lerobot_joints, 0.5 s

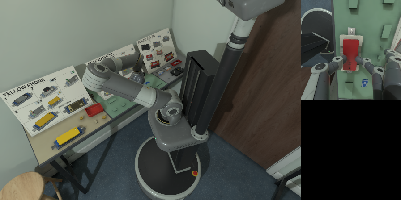R joints 4 59 -90 134 -90 -82 133, 157 -354 43, 0 0 -100, 44 -90 0, 24, tips 0 -23 176, 30 103 173, 0 24 178, -30 100 174. Torso joints 663. Base. Camera 320 521 859, -20 -67 -72, -96 28 0
{"j1.pos": 3.8, "j2.pos": 59.0, "j3.pos": -90.2, "j4.pos": 134.5, "j5.pos": -89.7, "j6.pos": -81.9, "j7.pos": 133.1, "grip.pos": 16, "thumb_x.pos": 0.0, "thumb_y.pos": -23.4, "thumb_z.pos": 175.7, "index_x.pos": 30.3, "index_y.pos": 102.9, "index_z.pos": 172.8, "middle_x.pos": 0.0, "middle_y.pos": 23.7, "middle_z.pos": 177.8, "ring_x.pos": -30.3, "ring_y.pos": 99.7, "ring_z.pos": 173.8, "t1.pos": 663.0, "forward.pos": 0.0, "left.pos": 0.0, "turn_left.pos": 0.0}

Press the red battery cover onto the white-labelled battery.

{"j1.pos": 4.4, "j2.pos": 59.6, "j3.pos": -89.1, "j4.pos": 134.6, "j5.pos": -88.8, "j6.pos": -81.6, "j7.pos": 132.5, "grip.pos": 6, "thumb_x.pos": 0.0, "thumb_y.pos": -17.9, "thumb_z.pos": 174.0, "index_x.pos": 30.3, "index_y.pos": 102.6, "index_z.pos": 172.9, "middle_x.pos": 0.0, "middle_y.pos": 15.1, "middle_z.pos": 175.6, "ring_x.pos": -30.3, "ring_y.pos": 100.3, "ring_z.pos": 173.9, "t1.pos": 661.2, "forward.pos": 0.0, "left.pos": 0.0, "turn_left.pos": 0.0}
